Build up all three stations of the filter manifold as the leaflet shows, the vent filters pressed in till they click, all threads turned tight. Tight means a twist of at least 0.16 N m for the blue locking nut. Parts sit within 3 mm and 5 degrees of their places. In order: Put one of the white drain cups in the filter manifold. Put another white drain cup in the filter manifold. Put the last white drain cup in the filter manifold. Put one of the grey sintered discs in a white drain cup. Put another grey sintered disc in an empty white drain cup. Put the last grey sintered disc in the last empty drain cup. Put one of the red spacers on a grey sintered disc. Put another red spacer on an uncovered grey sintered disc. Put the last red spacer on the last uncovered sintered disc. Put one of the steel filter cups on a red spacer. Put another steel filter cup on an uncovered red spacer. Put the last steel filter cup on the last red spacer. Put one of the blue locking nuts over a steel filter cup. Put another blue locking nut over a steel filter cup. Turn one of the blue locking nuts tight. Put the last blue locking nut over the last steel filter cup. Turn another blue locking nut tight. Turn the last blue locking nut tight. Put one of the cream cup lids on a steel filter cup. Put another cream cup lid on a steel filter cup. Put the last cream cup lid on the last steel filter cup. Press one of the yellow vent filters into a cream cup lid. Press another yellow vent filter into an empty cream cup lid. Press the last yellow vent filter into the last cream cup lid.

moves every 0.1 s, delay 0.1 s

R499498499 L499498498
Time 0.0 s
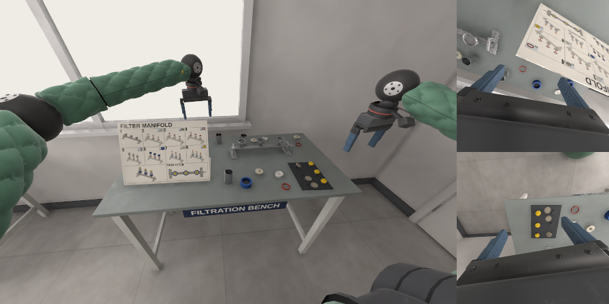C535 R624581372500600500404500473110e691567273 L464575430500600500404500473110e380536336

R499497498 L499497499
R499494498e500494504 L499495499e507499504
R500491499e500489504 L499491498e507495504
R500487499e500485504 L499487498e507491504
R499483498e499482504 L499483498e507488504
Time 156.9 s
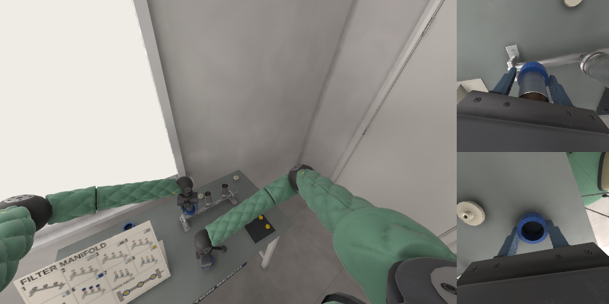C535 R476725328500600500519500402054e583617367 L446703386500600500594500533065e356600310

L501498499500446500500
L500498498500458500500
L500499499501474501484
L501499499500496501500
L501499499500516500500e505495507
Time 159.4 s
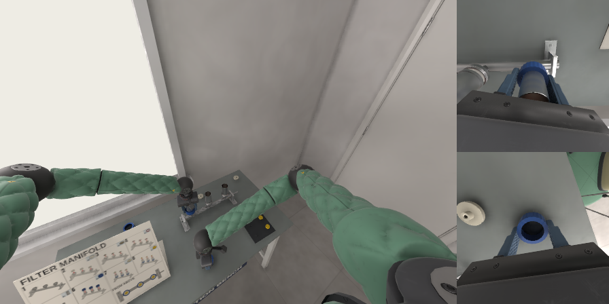C535 R476725328500600500519500402054e583617367 L446703385500600500402500480055e361578321

L500497499500556500500e510493509
L500497499500552500500
L500497499500541500500
L500497499500527500500
L500497499500514500500
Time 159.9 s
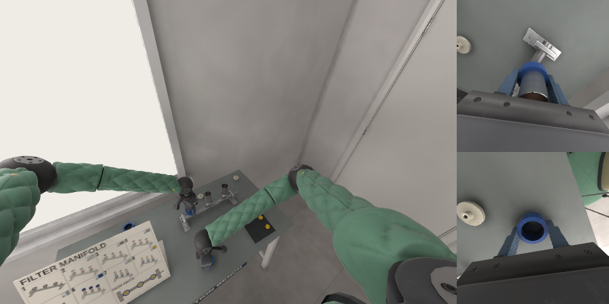C535 R476725328500600500519500402054e583617367 L446703385500600500424500565055e364574324

hold
hold
L500497499500479500510
L500497499500458500500e502509500
L500497499500449500500
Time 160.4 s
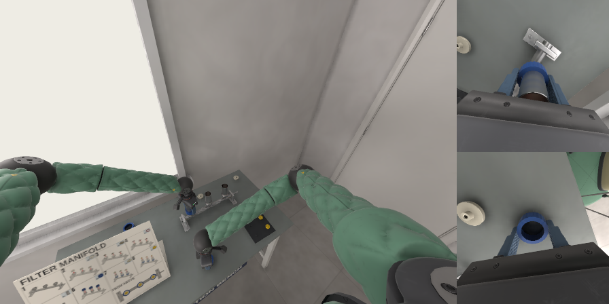C535 R476725328500600500519500402054e583617367 L446703385500600500415500553059e363574323

L500498498500446500500
L500500498500444500500
L500499499500444500500
L500499499500446500500e501513498
L501499499501445500500
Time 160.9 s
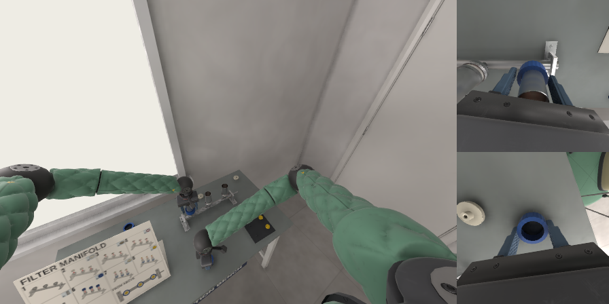C535 R476725328500600500519500402054e583617367 L446703386500600500411500455065e361579321

L501499498501445500500
L500499498500444500500
L500499499500445500500e501514497
L501499499500445500500
L501498499500446500500
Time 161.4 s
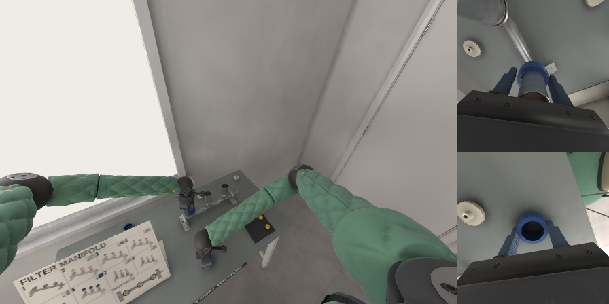C535 R476725328500600500519500402054e583617367 L446703385500600500494500400065e359584318

L500499499501446500500
L500499499501445500500e501515496
L500499499500444500500
L501498499500446500500
L500498499500446500500
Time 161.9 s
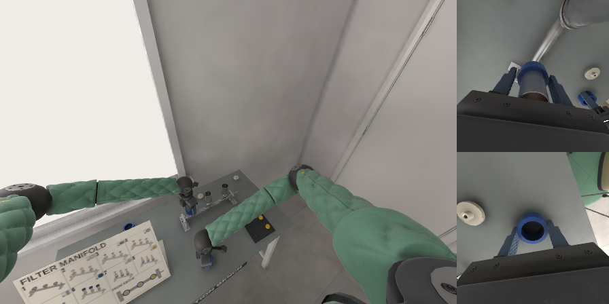C535 R476725328500600500519500402054e583617367 L446703386500600500583500444065e358591314

L501499499500445500500e503516496
L501499499501444500500
L501499499501446500500
L500499499500446500500
L500499499500447500500e504516496
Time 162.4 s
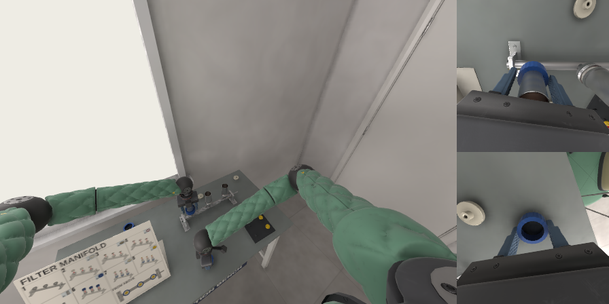C535 R476725328500600500519500402054e583617367 L446703386500600500590500543065e356599310

L500498499500455500484
L501498499500493500500
L501499499500530501500
L501499499500549501500e506487512
L501499499500555500500
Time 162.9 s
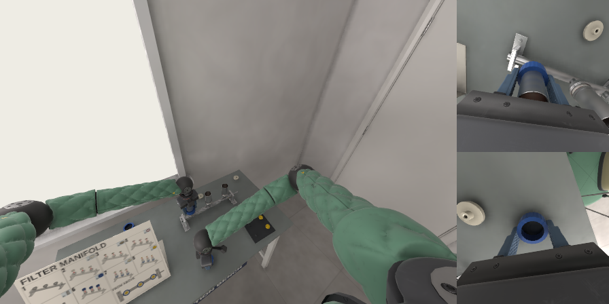C535 R476725328500600500519500402054e583617367 L446703386500600500582500557055e356602308

L500499498500556501500
L500499498500555501490
L500499498500554501500e507488511
L500498498500554501500
L500498498500555501500
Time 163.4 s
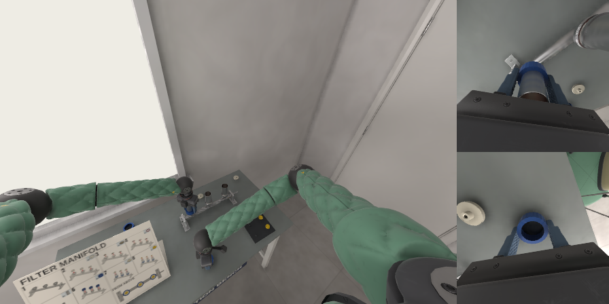C535 R476725328500600500519500402054e583617367 L446703386500600500591500458055e357594313

L500498498500556501500e508488511
L500498499500556501500
L500498499500554501500
L500498499500554501500e508490510
L500498499500555501500
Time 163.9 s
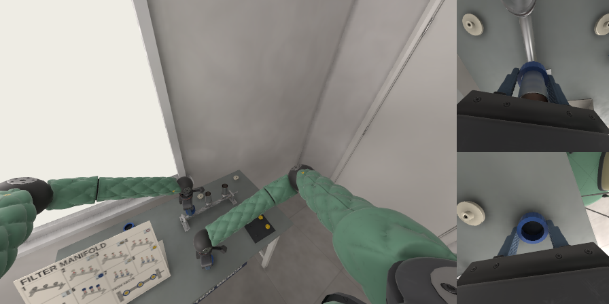C535 R476725328500600500519500402054e583617367 L446703385500600500508500400055e359587317

L500498499500555501500
L500498499501556500500e508490509
L500498499501556500500
L500498499501556500500
L500498499501554500500
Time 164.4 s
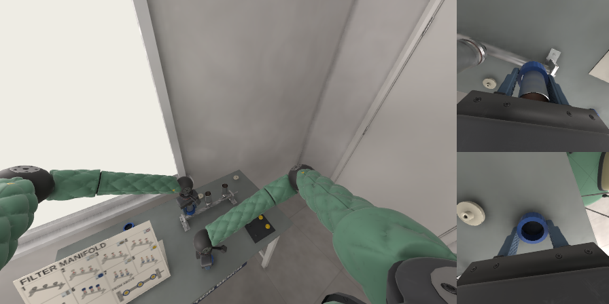C535 R476725328500600500519500402054e583617367 L446703385500600500418500442055e361580320

L500498499500556500500
L500498499500556500500e509493508
L500498499500555500500
L500498499500552500500
L500497499500546500500
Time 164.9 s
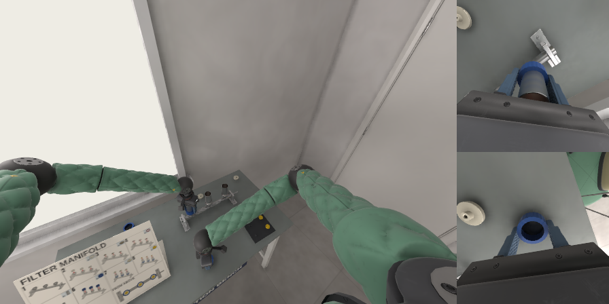C535 R476725328500600500519500402054e583617367 L446703385500600500409500542055e363575323

L500497499500528500500
hold
L500497499500502500500
hold
hold
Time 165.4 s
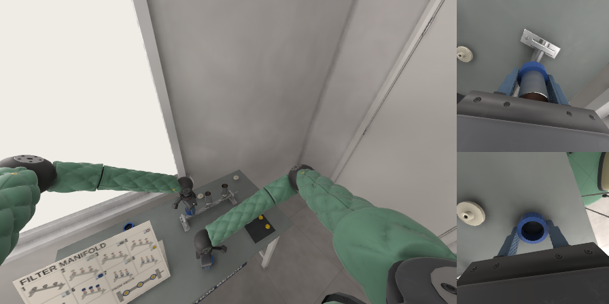C535 R476725328500600500519500402054e583617367 L446703385500600500429500571055e364573324

L501497499500479500510e503507501
L501497499500457500500
L500497499500448500500
L500498499500447500500e500511498
L500500498501445500500
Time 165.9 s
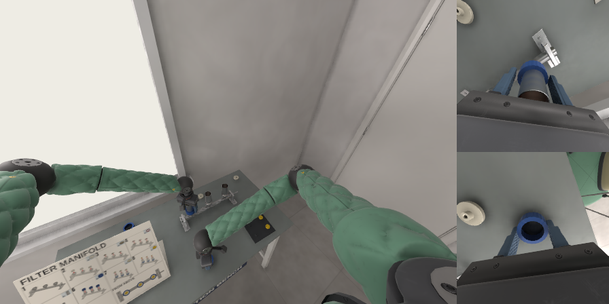C535 R476725328500600500519500402054e583617367 L446703385500600500400500506065e362576322

L501499499501445500500
L500499499500444500500
L500499499500445500500e501515497
L500500498500446500500
L500498499500445500500
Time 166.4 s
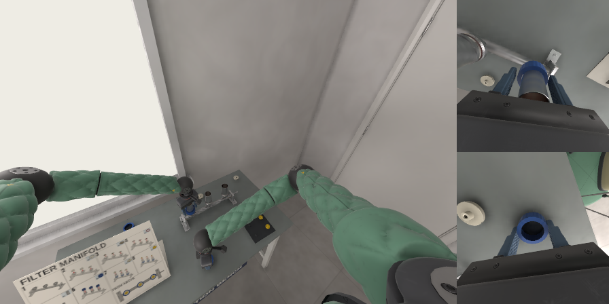C535 R476725328500600500519500402054e583617367 L446703385500600500436500423065e361581320

L500499499501444500500e501515497
L501499499501446500500
L501498499500446500500
L501498499500444500500e501516496
L500499499501445500500
